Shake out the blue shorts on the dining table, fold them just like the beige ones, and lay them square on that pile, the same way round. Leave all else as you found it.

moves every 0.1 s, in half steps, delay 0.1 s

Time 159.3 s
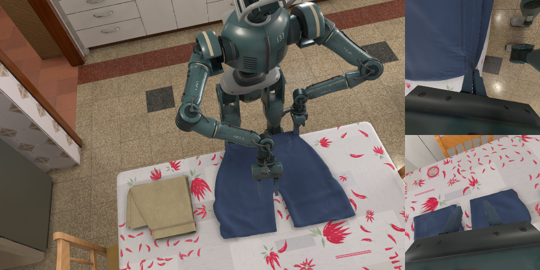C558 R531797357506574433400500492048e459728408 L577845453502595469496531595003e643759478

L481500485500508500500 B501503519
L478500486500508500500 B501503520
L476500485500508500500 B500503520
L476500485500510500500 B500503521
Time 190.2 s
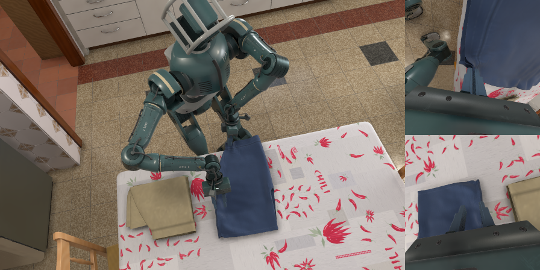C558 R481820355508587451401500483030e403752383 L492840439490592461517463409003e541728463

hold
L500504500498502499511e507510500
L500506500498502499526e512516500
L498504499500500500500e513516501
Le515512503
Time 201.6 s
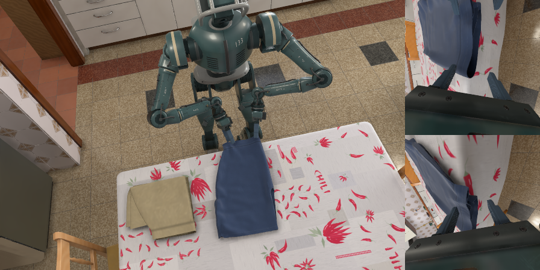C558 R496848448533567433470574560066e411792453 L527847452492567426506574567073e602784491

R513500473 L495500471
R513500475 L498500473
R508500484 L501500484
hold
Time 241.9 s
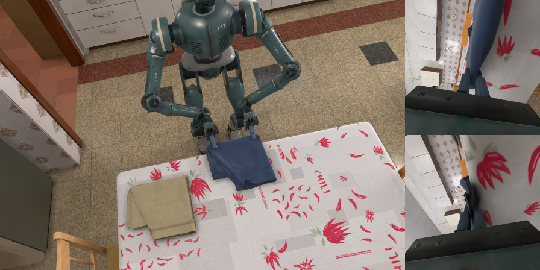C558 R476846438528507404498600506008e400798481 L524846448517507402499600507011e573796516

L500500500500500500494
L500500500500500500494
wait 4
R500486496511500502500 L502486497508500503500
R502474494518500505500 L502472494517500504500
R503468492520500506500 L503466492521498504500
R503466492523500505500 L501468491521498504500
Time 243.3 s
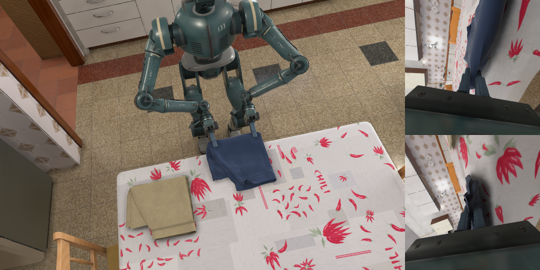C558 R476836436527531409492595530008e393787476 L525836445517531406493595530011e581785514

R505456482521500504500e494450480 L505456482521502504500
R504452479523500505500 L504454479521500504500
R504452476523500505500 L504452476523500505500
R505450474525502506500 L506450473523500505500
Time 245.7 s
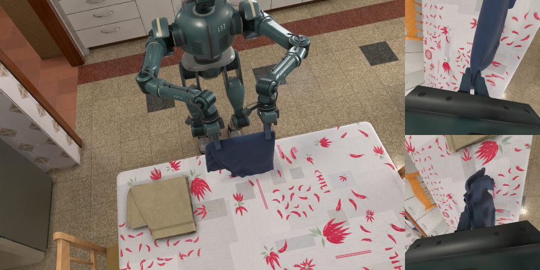C558 R483773401514590460481543589007e413739464 L532773409503590457482543588009e569739496

R499480490502500501500 L503480488503500499500
hold
hold
hold
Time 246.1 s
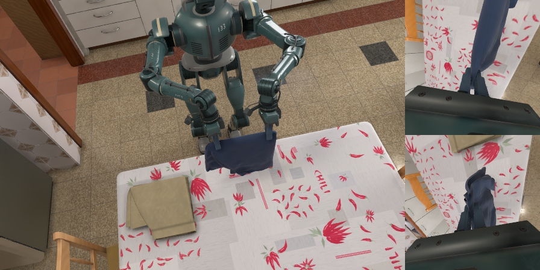C558 R483769399513591461481541589007e418737465 L532769406503591459482541590009e565737494

hold
hold
hold
hold
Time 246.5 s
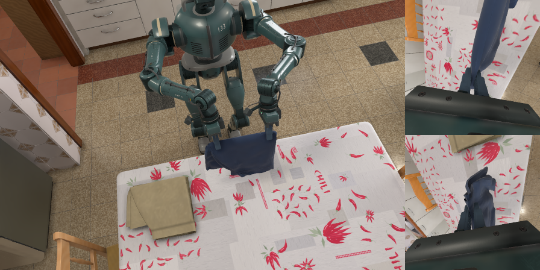C558 R483769399513591461481541589007e417737465 L532769406503591459482541590009e565737494

hold
hold
hold
hold
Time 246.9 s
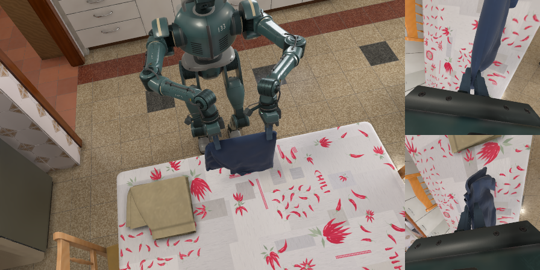C558 R483769399513591461481541589007e417737465 L532769406503591459482541590009e565737494

hold
hold
hold
hold
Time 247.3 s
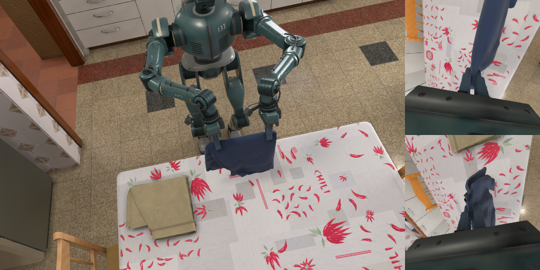C558 R483769399513591461481541589007e417737465 L532769406503591459482541590009e565737494

hold
hold
hold
hold
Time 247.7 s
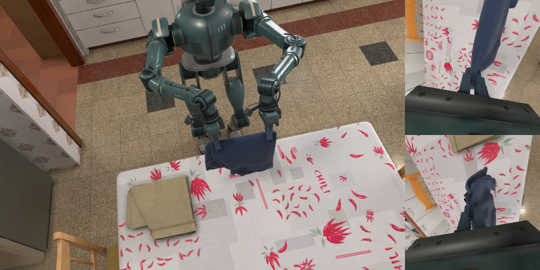C558 R483769399513591461481541589007e417737465 L532769406503591459482541590009e565737494

hold
hold
hold
hold
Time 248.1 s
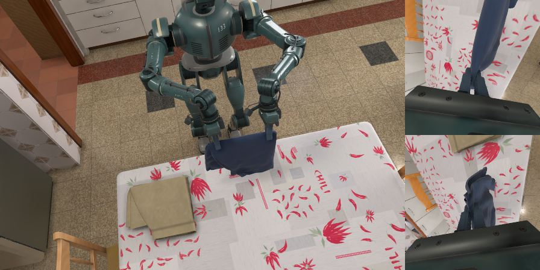C558 R483769398513591461481541589007e417737465 L532769406503591459482541590009e565737494

hold
hold
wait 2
B501499500
B502497500
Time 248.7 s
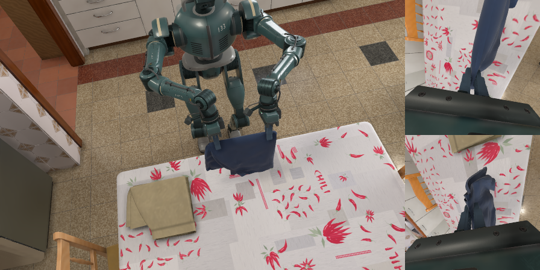C558 R483769399513591461481541589007e417737465 L532769406503591459482541590009e565737494

B504494500
B506490500
B507486500
B509483500
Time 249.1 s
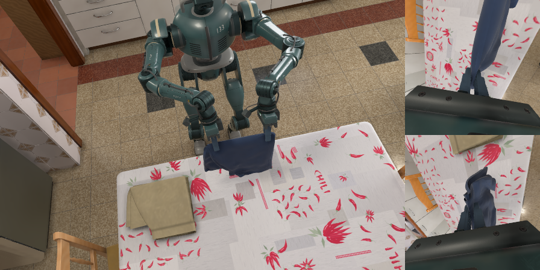C558 R481769397513591461481541589007e415737463 L530769404503591459482541590009e563737492

B511481500
B512478500
B513475500
B515473500
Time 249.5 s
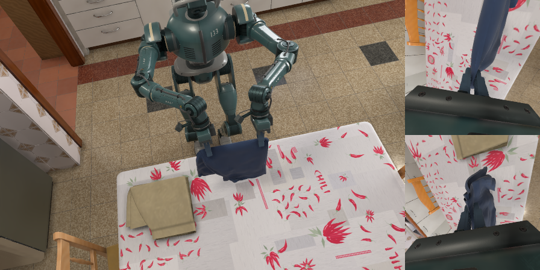C558 R474769391513591461481541589007e408737457 L523769398503591459482541590009e555737486

B517471500
B518468500
B518466500
B519465500
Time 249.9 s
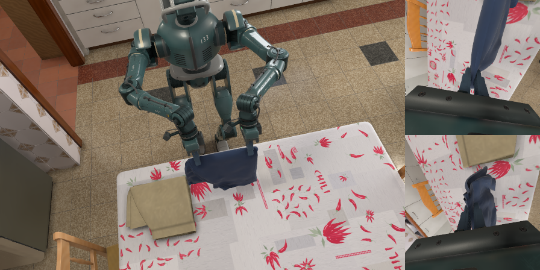C558 R462769381513591461481541589007e396737447 L511769389503591459482541590009e544737476

B520464500
B520463500
B520462500
R499498502 B521462500
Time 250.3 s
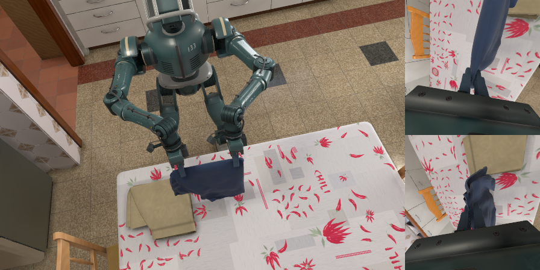C558 R448769370513591461481541589007e382737436 L497769377503591459482541590009e529737465

B521462500
B521462500
B521462500
B521463500
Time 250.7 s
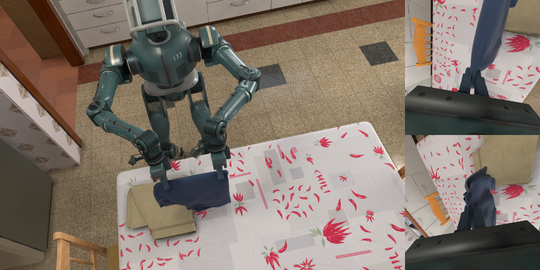C558 R433769358513591461481541589007e367737424 L481769365503591459482541590009e514737453

B520464500
B519465500
B518467500
B517469500
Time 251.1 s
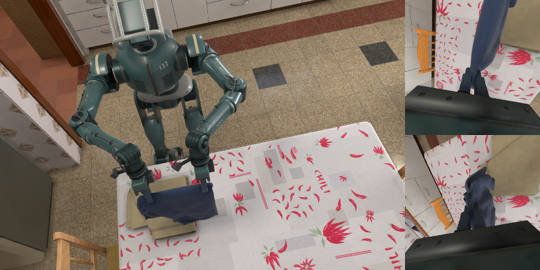C558 R418769346513591461481541589007e352737412 L467769354503591459482541590009e500737441

B516471500
B515473500
B513475500
B512478500
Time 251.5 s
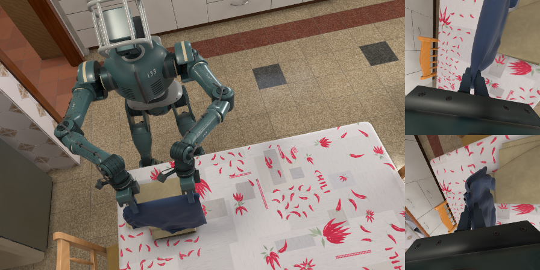C558 R406769337513591461481541589007e341737403 L455769344503591459482541590009e488737432

B511481500
B509484500
B507487500
B505490500
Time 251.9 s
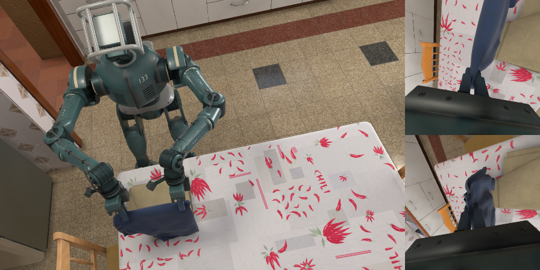C558 R399769330513591461481541589007e333737397 L447769338503591459482541590009e480737425

B503493500
hold
hold
hold
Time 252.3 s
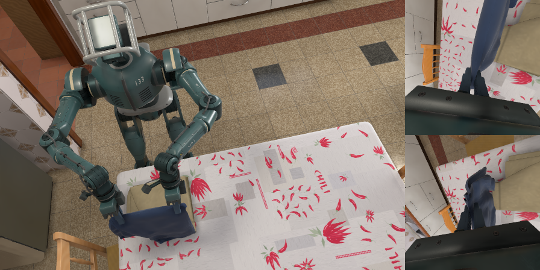C558 R396769328514591461481541589007e330737395 L444769336503591459482541590009e477737423

hold
hold
hold
hold
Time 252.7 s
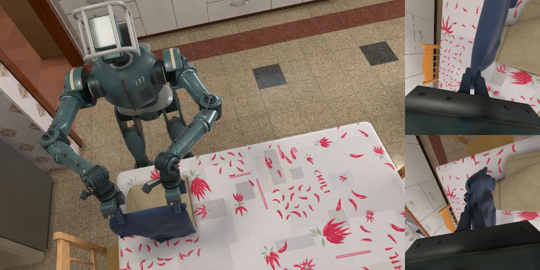C558 R396769328513591461481541589007e330737395 L445769336503591459482541590009e478737424

hold
hold
hold
hold
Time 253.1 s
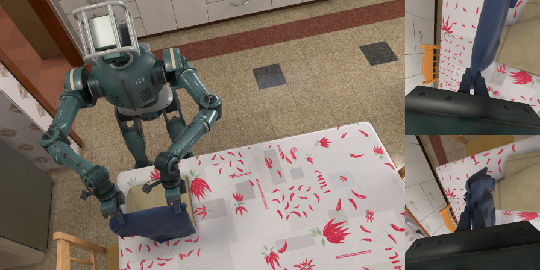C558 R396769328513591461481541589007e330737395 L445769336503591459482541590009e477737423

hold
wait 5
R498510496 L498510496
R495520492 L495520492498500499500
R495526490498500499500 L494526491
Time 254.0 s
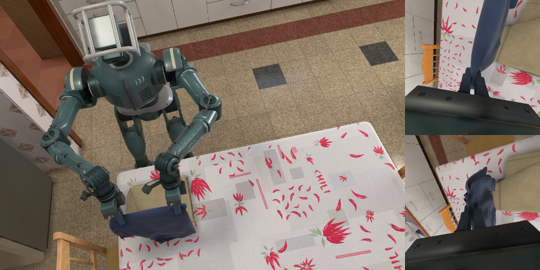C558 R396770328513591461481541589007e330737395 L444770335503591459482541590009e477737423

R494524491 L494524494
R493526493497502501500 L496526495497502501500
R494528494 L494528494
R496530495 L496528495498500499500
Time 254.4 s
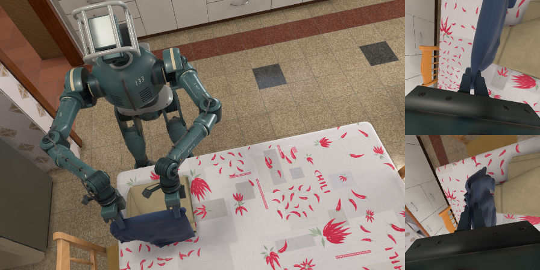C558 R394776326513590459482542589007e328740394 L443776334503590458483542589009e477740423

R493530496498500499500 L495528497498500499500
R495528497 L497528498
R497528501 L497528501497500501500
R495524511500502500500 L497526512
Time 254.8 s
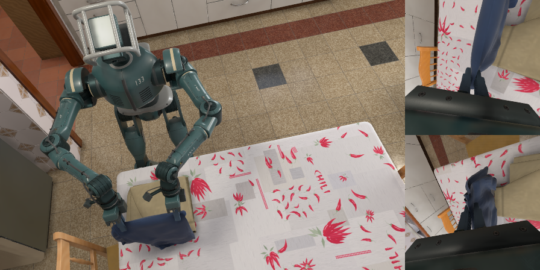C558 R393783325514590459482543588007e327744394 L442783333503590457483543589009e477744422

R494522525 L496522524
R493520533 L493518533
R493520536 L492520538e525504513
R495520530497500501500 L494522532498502499500e524500515
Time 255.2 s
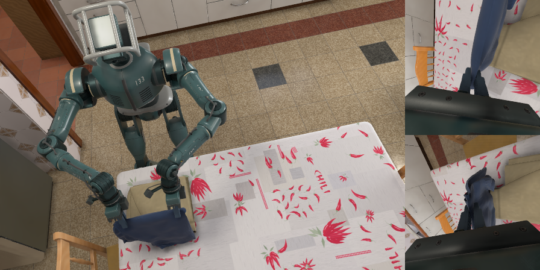C558 R392788330514590458483544588007e322747394 L441788338503590456483544588009e481747424

R496522521496500500500e477504502 L496522521496502500500e518508512
R496524517496500500500 L497524515496500500500e517516511
R499524513496500500500 L496524514496500500500e513514509
R498526511 L497524512e508510505
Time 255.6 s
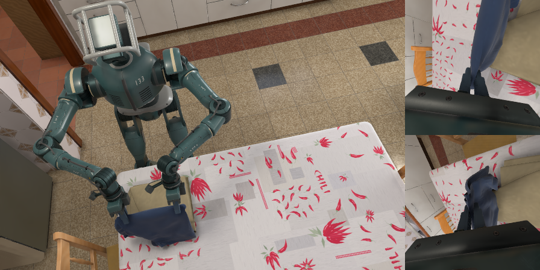C558 R391793335514588455483547587007e317748394 L440793343504588453484547587009e486748427

R499522509497500498500 L499522509497500501500e508510505
R498520506 L498522506496500500500e507510504
R500518504497500501500 L500520504
R499512502 L501512503
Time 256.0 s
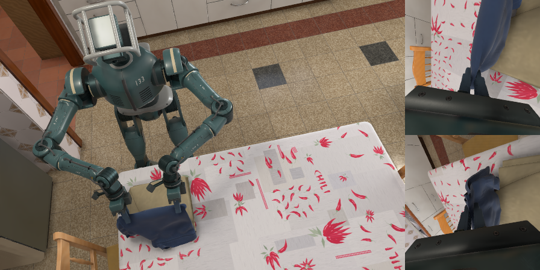C558 R391798337515587453484549585007e314751395 L440798344504587450484550585009e488751428

hold
hold
hold
hold
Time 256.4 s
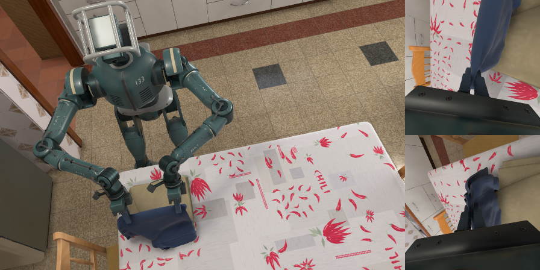C558 R391799337514587452483550585007e314752395 L440799345504587450484550585009e488751429

hold
R499498502 L499498502
hold
hold
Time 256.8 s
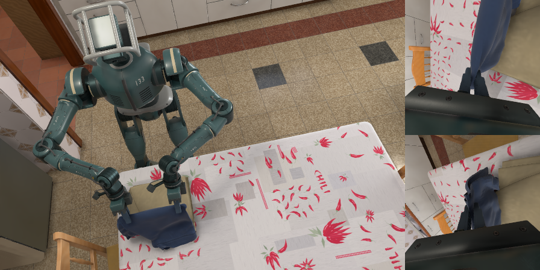C558 R391799337514587452483550585007e314752395 L440799345504587450484550585009e488751429

hold
hold
hold
hold
hold
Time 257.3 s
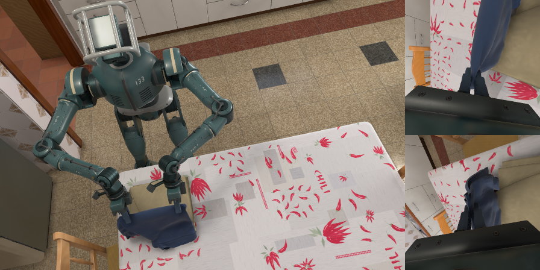C558 R391799337514587452483550585007e314752395 L440799345504587450484550585009e488751429

hold
R499506509498500499500 L499506509497500501500
R498510518497500498500 L498512518496500500500
R498514522496500500500 L496514521496502500500
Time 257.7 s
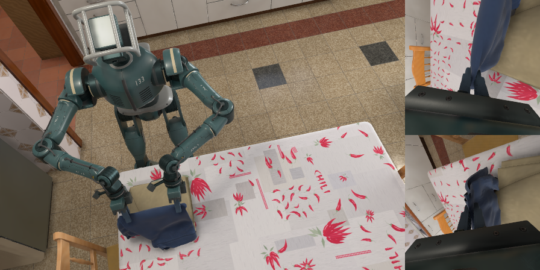C558 R391800338515586451484551585007e313752395 L440800346504586449484551585009e489752429

R496514521496500500500 L496514521496500500500
R496516521497500498500 L495516523496500500500
R496516524497500498500 L496516524494500498500
R496518524494500498500 L495518526494500498500
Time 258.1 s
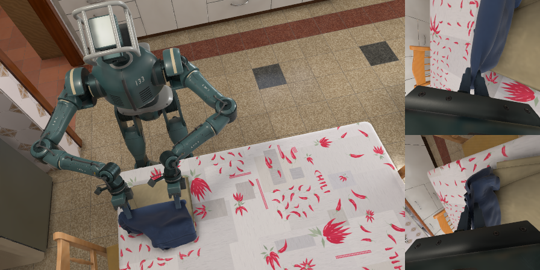C558 R390803343516584448484554583007e310754396 L439803351505584446485554583009e492754431

R495518526493498500500 L495518526494500498500
R494520527494498498500 L494518527494500498500
R494520527492500497500 L495520530494500498500
R495520530491500499500 L495520530491500499500
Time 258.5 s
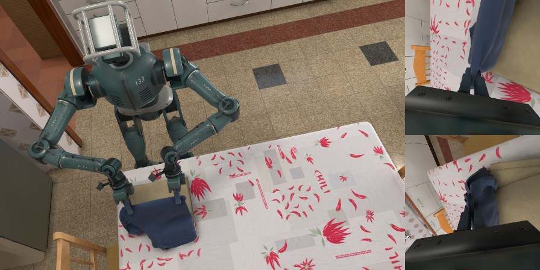C558 R389807349517581444484558580007e306757397 L438807357506581442485558580009e494756434

R494520532491500499500 L495522530491502499500
R494522532492502497500e488510504 L493524533491502499500e509512513
R494524532491500499500 L493522533491500499500e508508510
R494524532489500498500 L493524533491500499500
